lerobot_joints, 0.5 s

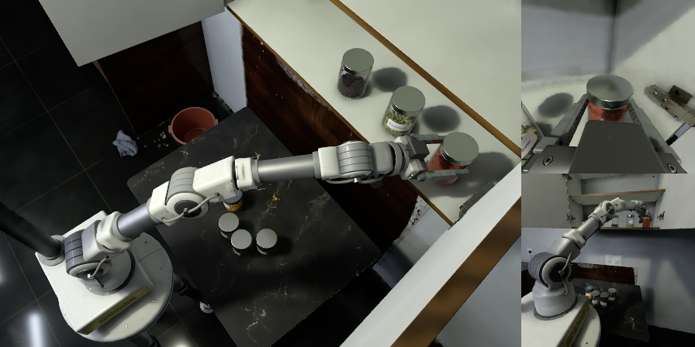R joints 22 49 -23 34 35 28 -19, 776 -397 705, 86 -41 -30, -43 -90 0, 71. Torso joints 464. Camera 199 -512 1494, 26 37 -89, 80 -60 -2
{"j1.pos": 21.6, "j2.pos": 49.1, "j3.pos": -22.8, "j4.pos": 33.6, "j5.pos": 35.3, "j6.pos": 27.7, "j7.pos": -18.6, "grip.pos": 89, "t1.pos": 463.9}

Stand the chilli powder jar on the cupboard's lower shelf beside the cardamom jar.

{"j1.pos": 21.2, "j2.pos": 47.5, "j3.pos": -22.1, "j4.pos": 36.6, "j5.pos": 35.5, "j6.pos": 26.4, "j7.pos": -19.9, "grip.pos": 100, "t1.pos": 464.0}
